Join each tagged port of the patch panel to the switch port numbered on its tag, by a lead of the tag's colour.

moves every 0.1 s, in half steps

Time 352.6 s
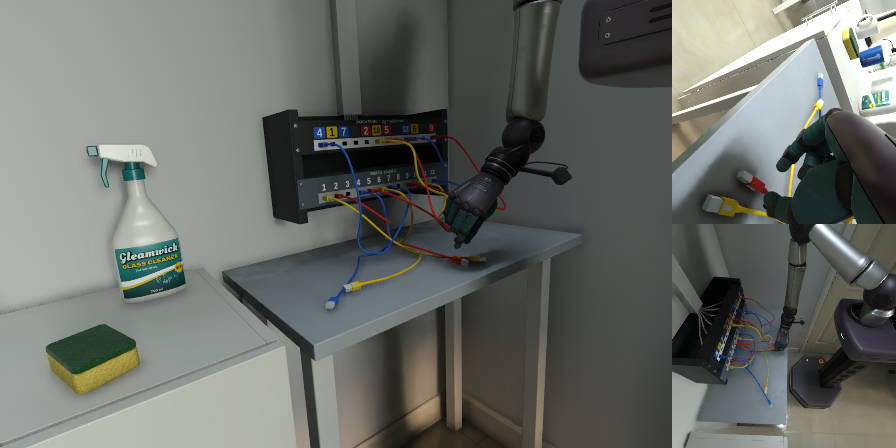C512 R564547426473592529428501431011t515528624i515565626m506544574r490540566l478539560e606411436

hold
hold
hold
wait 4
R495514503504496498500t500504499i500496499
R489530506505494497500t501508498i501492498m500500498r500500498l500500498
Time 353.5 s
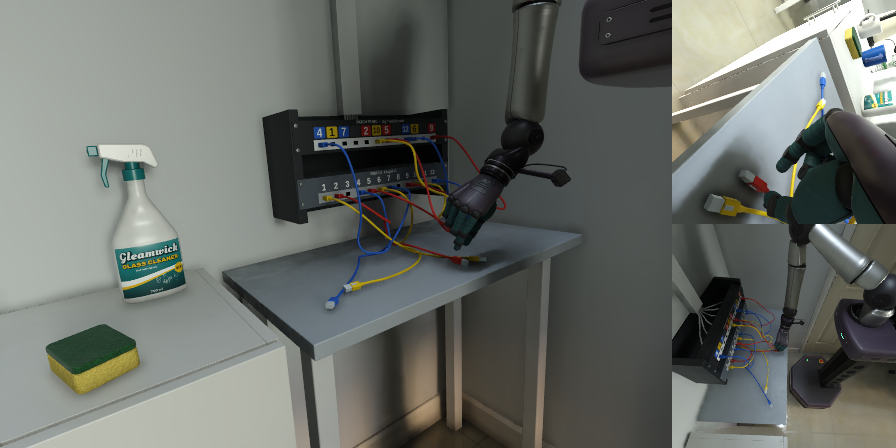C512 R564549426473592530428502430008t515530624i515563625m506544574r490540566l478539560e605412436

R488540508505492497500t500503499i500497499m500499500r499500500l501500500
R490540505504494498500t501506499i501495499m500500499r500500499l501500499
R496534502t500509498i501492498m500500497r500500497l501500497
R500528500t501510497i502491497m500500497l501500497
R500518500t500494502i499507502m500500502r500500502l500500501
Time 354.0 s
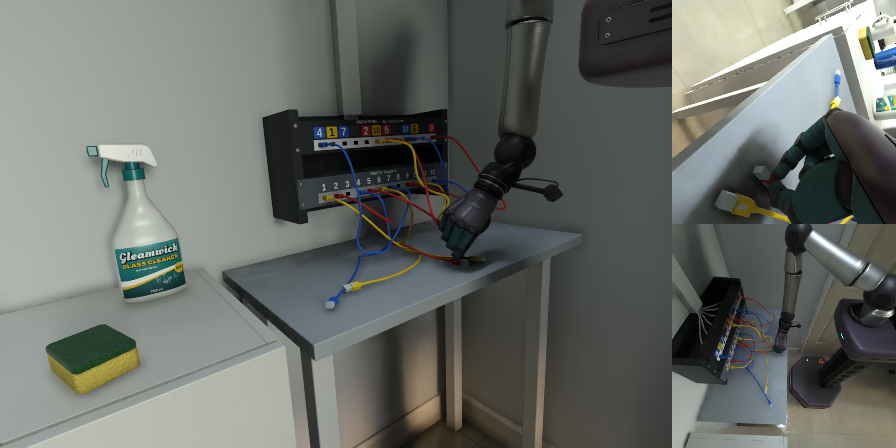C512 R562555427473591531431504428000t514538622i517556623m506544571r490540563l479539557e603418438

Rt500491502i498509502m500500502r500500502l500500502
Rt501500501i499500500m500500502
R500504500t501507498i501493498m500500498r500501499l500501499
Rt501509498i501492498m500500497r500500498l500500498
Rt501507498i501493498m500500497r500500497l500500497
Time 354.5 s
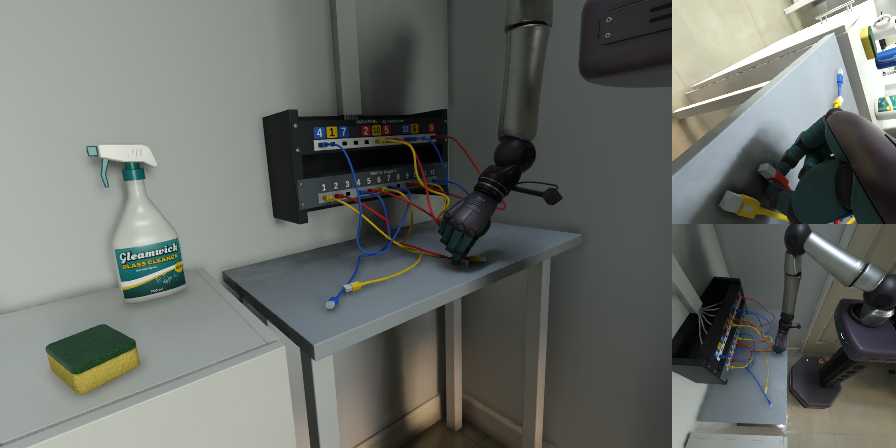C512 R562557427473591531431504428000t515536623i516558624m506544571r490540564l479539557e603420439

Rt501507498i501492498m500500497r500500497l500500498
Rt501508497i502491497m500500497r500500497l501501498
R503498500t501510497i502490497m500500497r500501498l501501498
R504492498t501511497i502489496m500500497r500501498
R505484497t501512496i502488495m500500497r500501498l500501498
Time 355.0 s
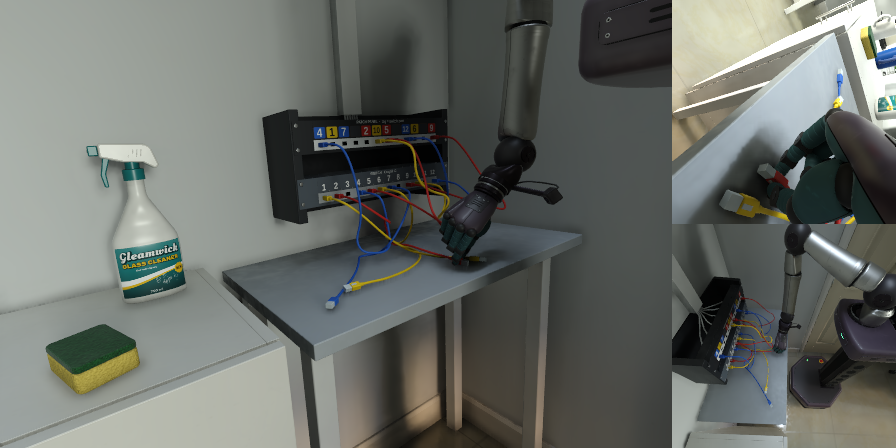C512 R562556427473591531431504428000t515537623i517557624m506544567r490541560l479540554e603420438

R504478495i502487495r499501498
R504474495t501507498i501493498m500501497r499501498l500500498
R502476494t500505499i500495499r500501498l500501498
R503480497m500501498r500501498
Ri501494498
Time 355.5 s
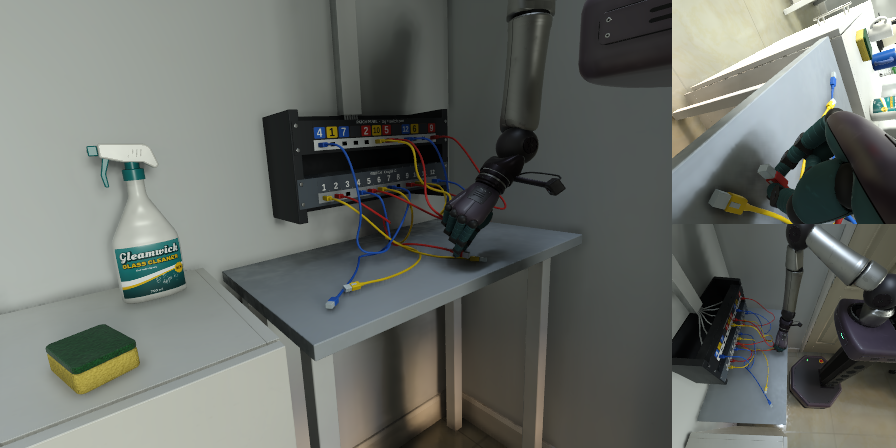C512 R562552427473591531431504428000t515536624i516558625m506545563r490542557l478542551e603415437

R501494498t501507498i501493498r500501499
hold
hold
hold
R494490492500508500500e514494499
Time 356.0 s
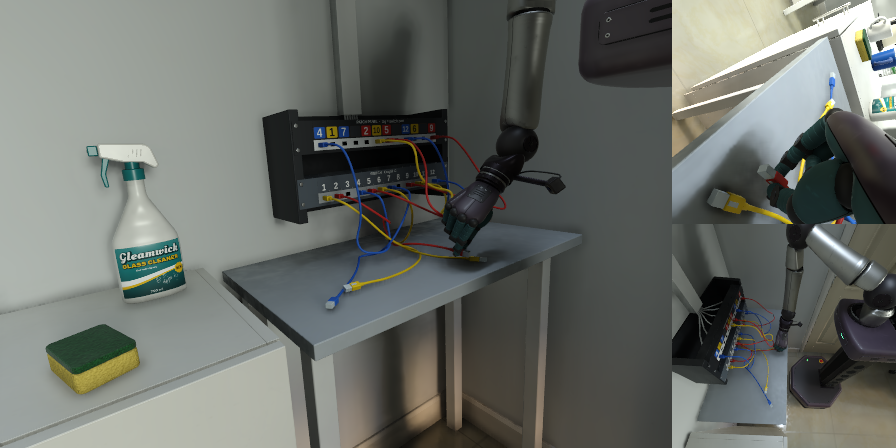C512 R562552427473591531431504428000t515536624i516557625m507545563r490543556l478542551e603415437

R488482487498518499500e525488498
R474480478497532500500e534494501
R465486470496544499500e524506503
R458494460494554500500e493514505
R455498458493560499500e456518501
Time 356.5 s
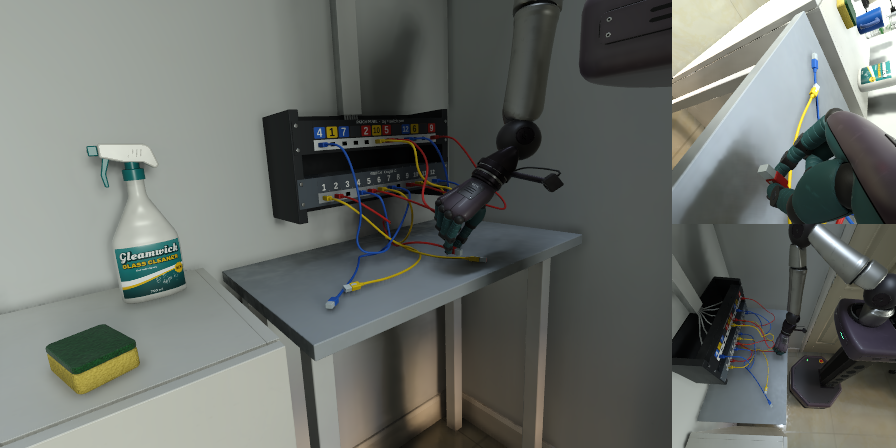C512 R557549422482592535414503448000t515536624i516557625m507545563r490543556l478542551e607415437

R453500456493564499500e425520498
R453504456494566498500e410524496
R455506458494568498500e403530492
R456506459496568499500t501508498i501492498
R456506459494566500500t501507498i501493498
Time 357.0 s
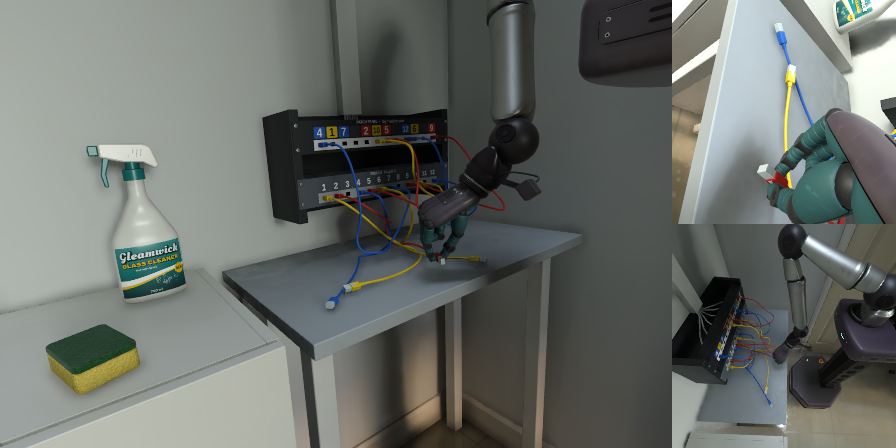C512 R547550413498594534400501491000t515537624i516557625m507545563r490543556l478542551e591420437

R458508457494566500500t501509497i502491497
R458508457494564500500t501508498i501492497
R461508460496560502500t501507498i501493497
R464512465497554503500e451554489
R470516471497548503500i501493498
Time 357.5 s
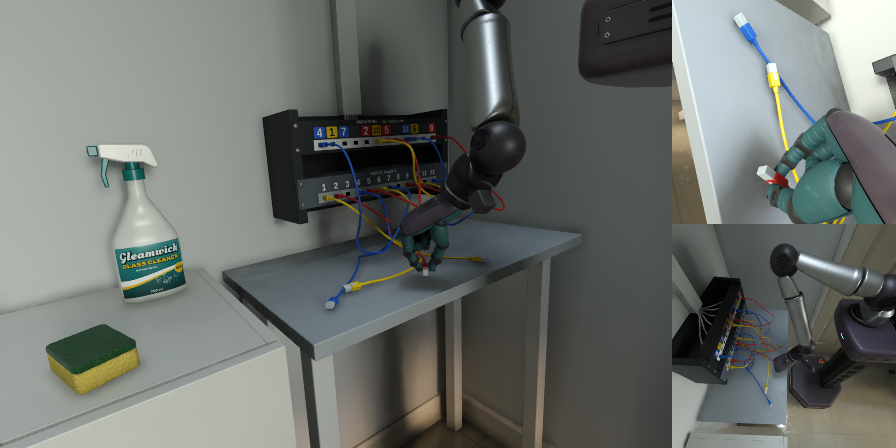C512 R539552405511595529405501533000t515536624i516557625m507545563r490543556l478542551e576429433

R479524479497536503500
R486530485499522502500
R494524489
R498514496500504500500t501505498i501495498
Rt500502499i500498499
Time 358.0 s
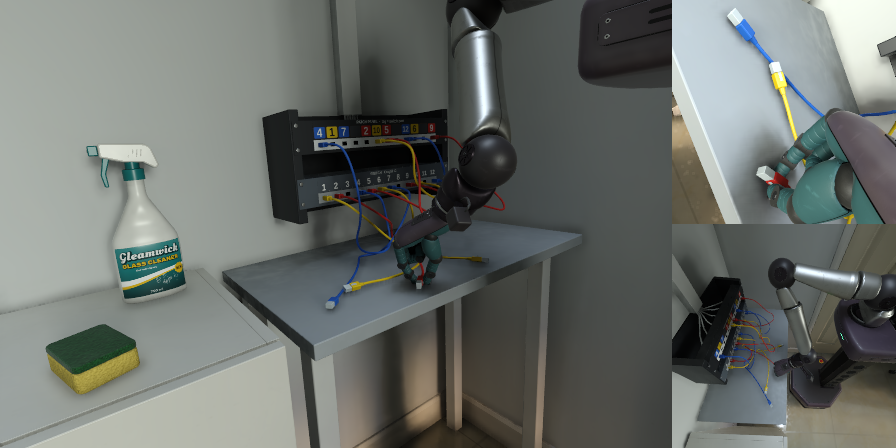C512 R537556403514595526411500545000t514536624i516557625m507545563r490543556l478542551e572437432

Rt500499500i500501500
Rt500497500i499503500
Rt500495500i499505500
Rt501493500i499508500m500498503r500499502l501498502
Rt501495500i500506500m500499504r500498506l500499503
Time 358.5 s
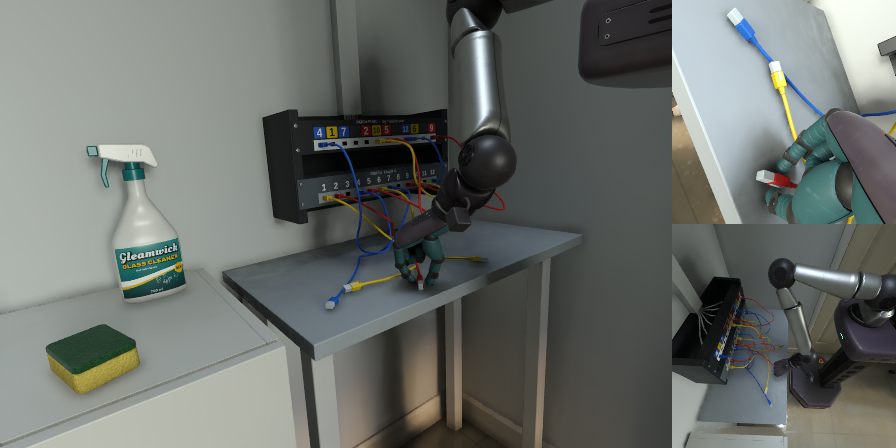C512 R537557403514595526411500545009t514530624i515564625m507544564r490542557l479541552e572437432

Ri500503500m500499507r500499504l500498506
Rr500499503
Rr500500502l500500503
Rt500500501m500500502l500500502
Rm500500502r500500502
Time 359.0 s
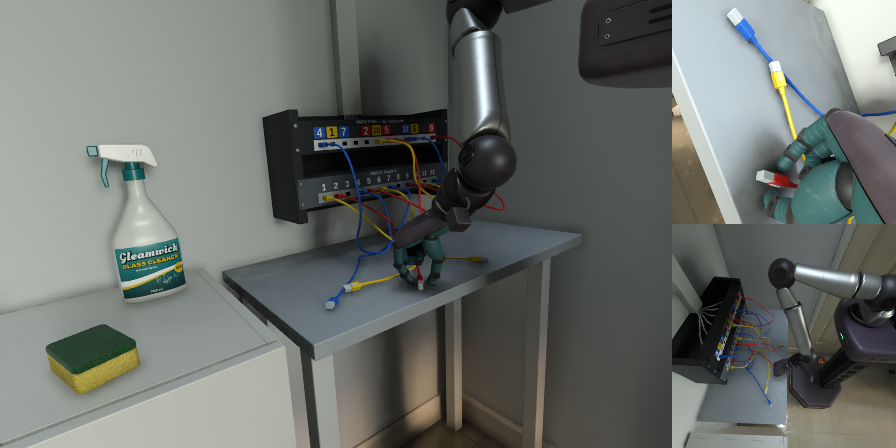C512 R537557403514595526411500545011t515528624i515566625m507543571r490541563l478540558e572437432

Rm500500502r500500502
Rm500500502l501500501
Rm500500502r500500502
R501488498m500500502
R503468500499502502500l500499501
R510444495489504506500r500499501e535448512
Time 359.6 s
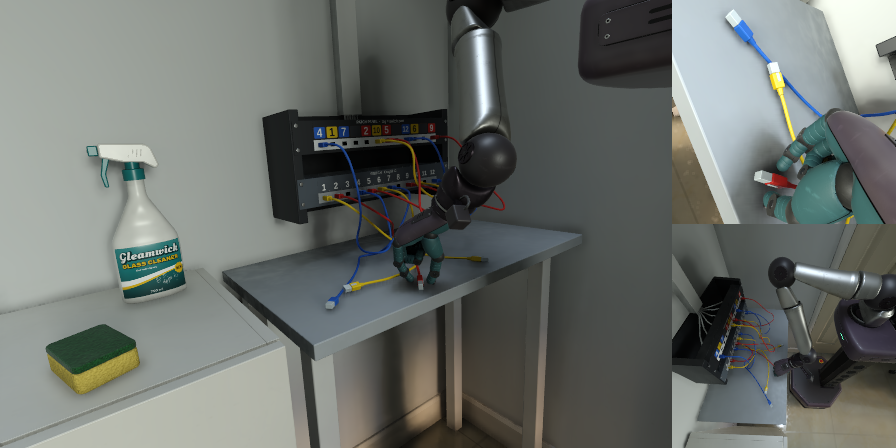C512 R536555403514596526411500545011t515529625i515566625m507543574r490541565l479539559e572436432

R522426490474508514500e580432525
R534422485458512524500e633432537
R543428485445516532500e683444541
R543442493436518537500e720466531
R539458507432518541500
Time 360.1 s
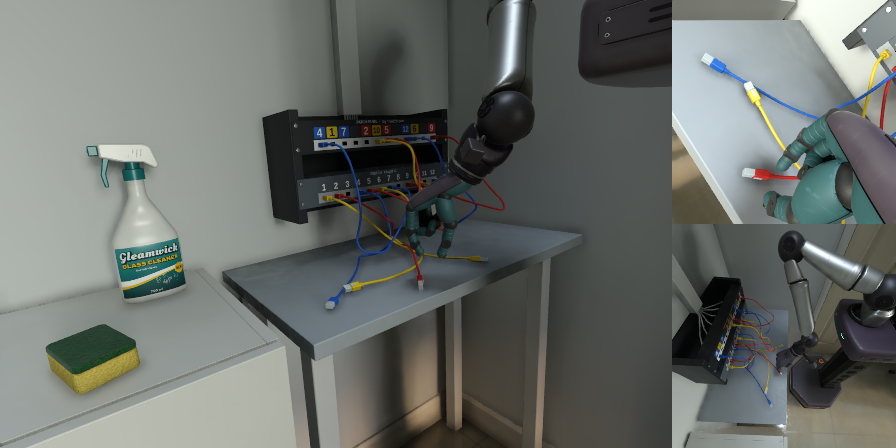C512 R542542400499600498415501552011t515529625i515566625m507543574r490540566l479539560e598424439

R525478532435514541500
R507502559442508539500
R495526570454502531500
R490546560467500522500
R490554536481500513500
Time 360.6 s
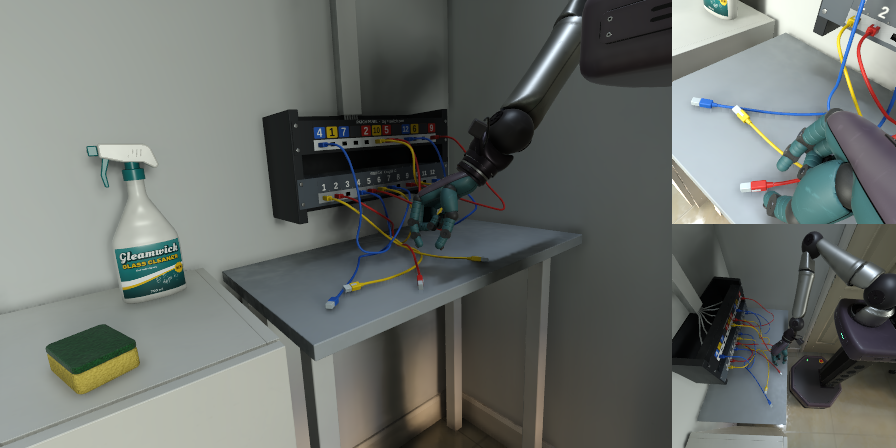C512 R542542408476589462418502557011t515529625i515566625m507543574r490540566l479539560e637435437

R489554512491500508500
R491544498
hold
hold
hold
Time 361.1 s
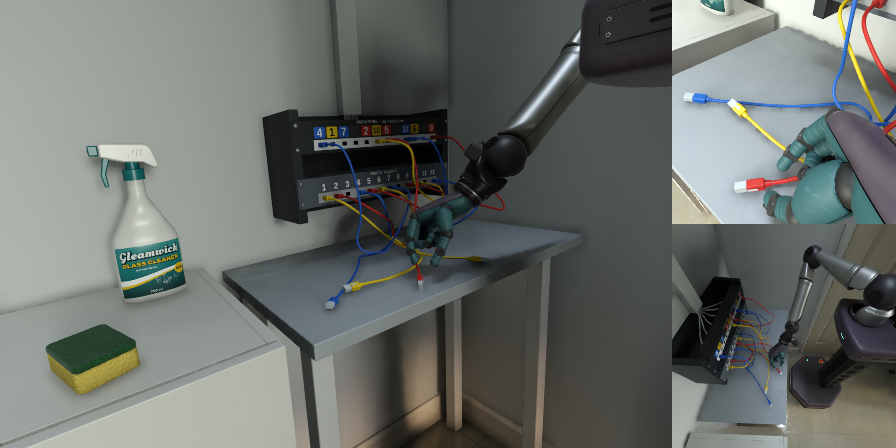C512 R540550409473587458417501556011t515529625i515566625m507543574r490540566l479539560e640446435

hold
hold
R495504490501496498500t500504499i500499500
R488508484504490498500t501508498i501495499m500500499r500500498l500501498
R483514477505484497500t500503499i500499500m499500500r499500500l500500499
R480518474507482495500t500497500
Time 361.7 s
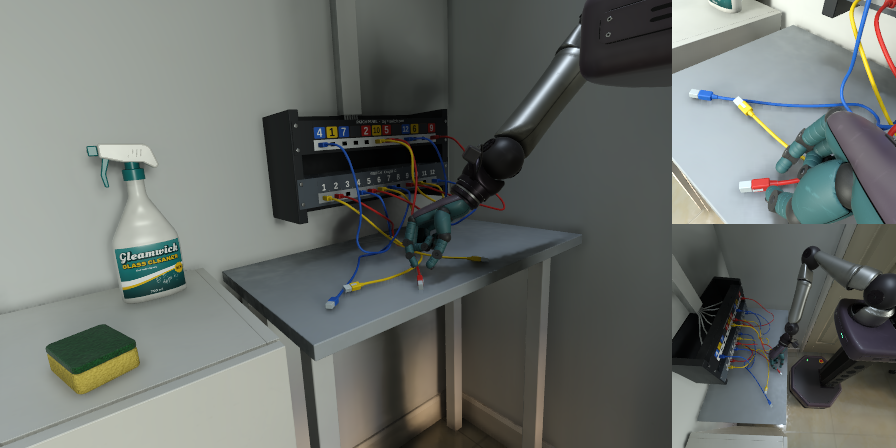C512 R539551407475588458415501553004t516534623i516563625m507543573r490540565l478539559e637446436

R484524475505484497500r500500501l500500501
R489526482
R495526490
R500522494
R500516497
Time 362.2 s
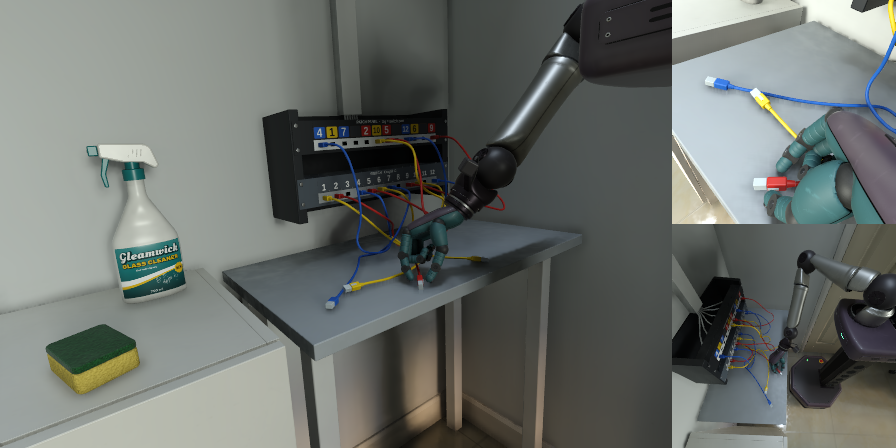C512 R537556404479589459412501547009t515529624i516564625m506543574r490540566l478539560e632449438

R501510498
hold
Rt500504499i500497499
Rt501511498i501491498m500500498r500501498l501500498
Rt501517495i502484495m501500497r500500497
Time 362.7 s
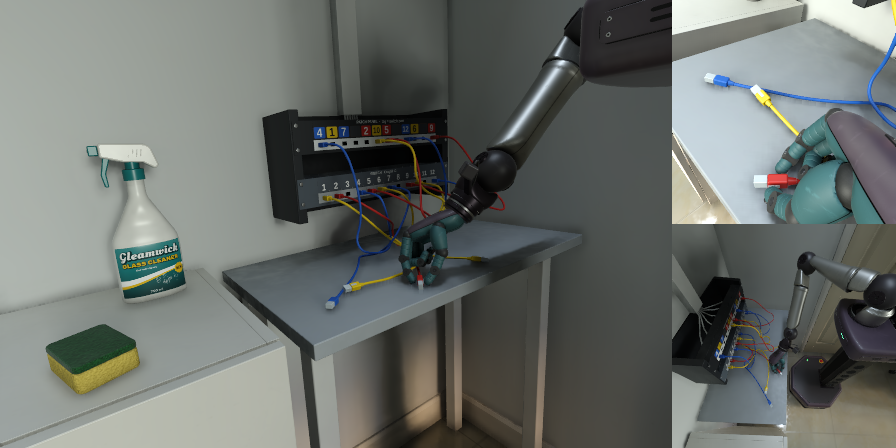C512 R537557404480589459412501547001t517535623i516559624m506543573r490540565l479539559e632450438

R501498498t501516495i502486495l501500497
R500490500t500513496i502488496m500500497r500500497
R502484501t499509497i501491497m500500497r500500497l501500497
R502478501t499504499i500496499m500500497r500500497
R503476503t499502499i500498499m500500497r500500497l500500498
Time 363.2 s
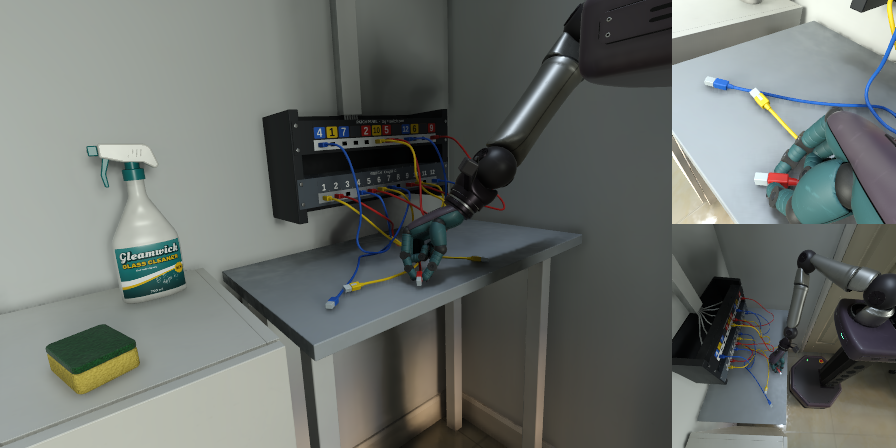C512 R537555405479589459412501547000t516536623i516558624m507543568r491540561l479539555e632449438

R503476503m500500497r500500497l500500498
R503480503t500504499i501496499m500500497l500500498
Rm500500497r500501498l500501498
R501494498
Ri500496499m500501498r499501499l500501499
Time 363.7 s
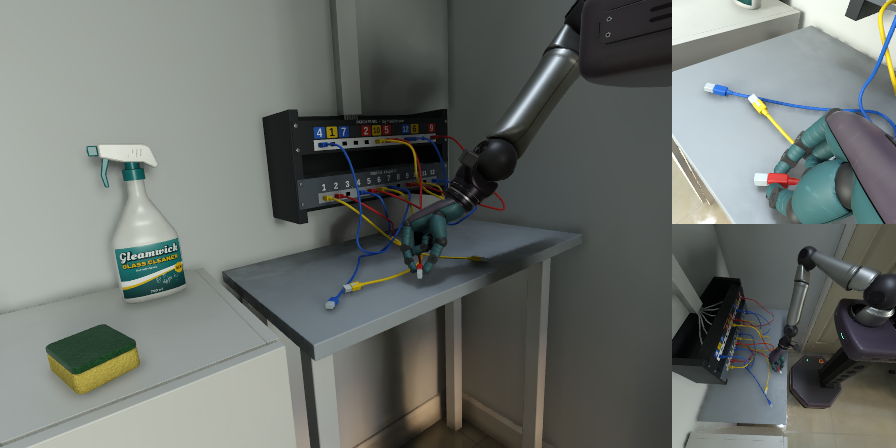C512 R537552405479589459412501547000t516536623i516558624m507543564r491541557l479540552e632445438

Rr499501499l500501499
Rm500501499
R501494498t501506498i501494498r500502499l500501499
R501474498t501511497i502490497
R502450501500502500500
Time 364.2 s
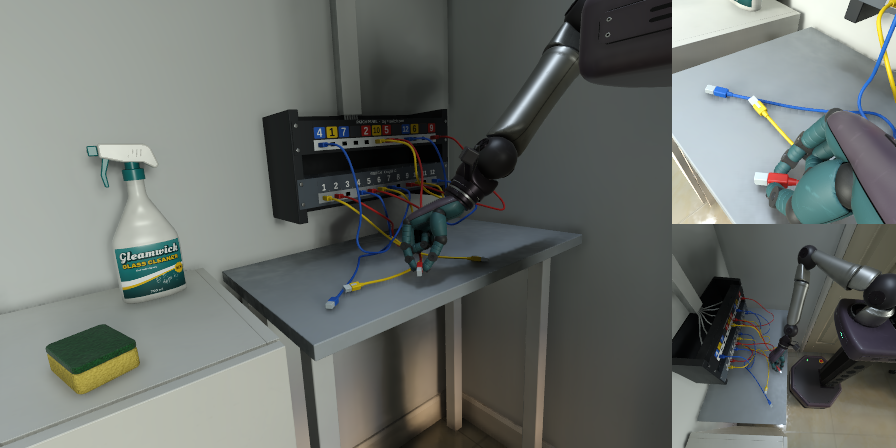C512 R537551405479589459412501547000t516536623i516557624m507545563r490542556l478542551e632444438

R502426507500516500500i502489496
R505414512499532502500t501511497i502488496
R505414518497546503500t501511496e522438490
R507422522497554503500t501512496e526454488
R507430522497556503500e528466490
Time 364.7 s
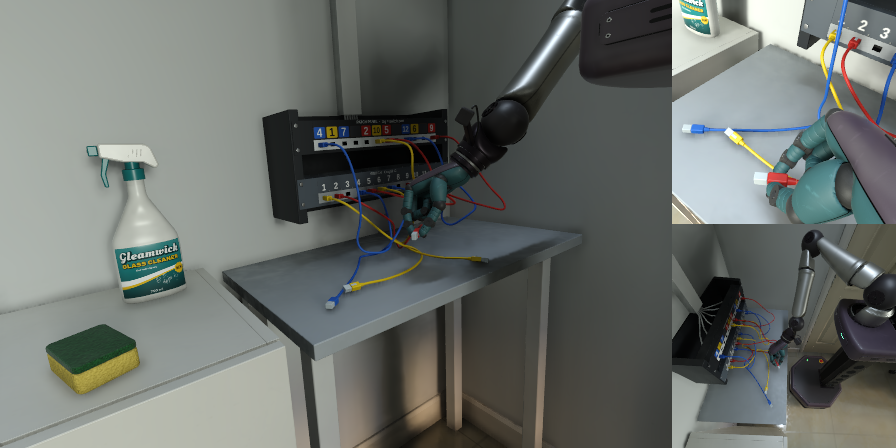C512 R537534409468588465427501568000t516537623i517557625m507545563r490543556l478542551e634431437

R507436522496558505500t502515495i502484494e521474492
R509438524496560505500t501514495i501486494e512482492
R507440525498562506500t501512496i501488495e507492495
R507438525499564504500e500494500
R507438525499566504500t502515494i503485494e492502503
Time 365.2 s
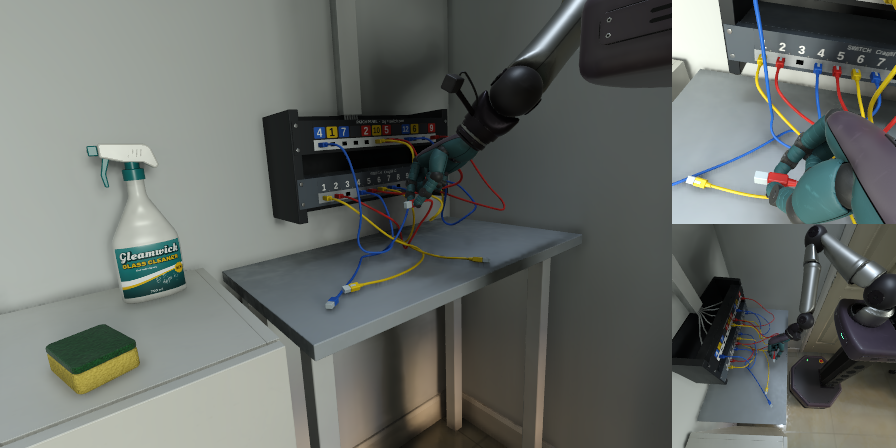C512 R538522415453586480461501592000t516537623i516557624m507545563r490543556l478542551e637427436

R506438527499568504500t502519492i503481492e481510507
R506438527500568506500t502522491i504478490e472516510
R506438529500570506500t503524489i505476488e465526512
R505438531502572507500t503527487i506473486
R505440534502572507500t503529486i506472485
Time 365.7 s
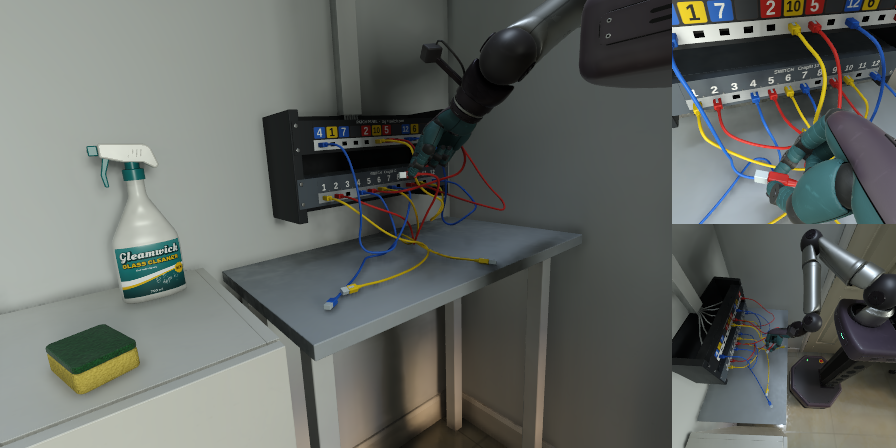C512 R539509422446584504509501600000t517538623i516557624m507545563r490543556l478542551e633430438

R504442535503572505500
R501444541503574505500i506471485
R499446544503574505500e420516512
R495446551503574505500e417484510
R489446555506572502500e404454503
